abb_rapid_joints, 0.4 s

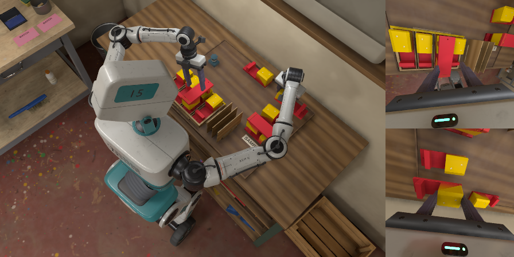R joints 89 34 -74 59 -103 87 -152, 665 -279 139, 28 6 -96, 5 100 8, 68. L joints 96 34 -78 99 111 -91 -105, 418 60 185, -13 -30 -94, 13 -95 29, 67. Torso joints 315. Base. Camera -222 -484 1458, 33 29 -90, 64 -77 -2
T_ROB_R: MoveAbsJ [89.1,33.8,-73.5,59.4,-102.5,87.0,-152.4], vmax, fine, tool0;
T_ROB_R: g_MoveTo 68.1;
T_ROB_L: MoveAbsJ [96.0,33.6,-78.0,98.7,111.1,-90.7,-105.1], vmax, fine, tool0;
T_ROB_L: g_MoveTo 67.0;
Set_torso [315.4];
Set_base [0.0,0.0,0.0];

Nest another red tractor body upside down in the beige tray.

T_ROB_R: MoveAbsJ [86.7,40.9,-64.8,68.8,-92.0,83.2,-152.8], vmax, fine, tool0;
T_ROB_R: g_MoveTo 58.5;
T_ROB_L: MoveAbsJ [91.4,38.6,-73.5,94.4,116.9,-85.6,-103.5], vmax, fine, tool0;
T_ROB_L: g_MoveTo 68.8;
Set_base [0.0,-0.1,0.0];
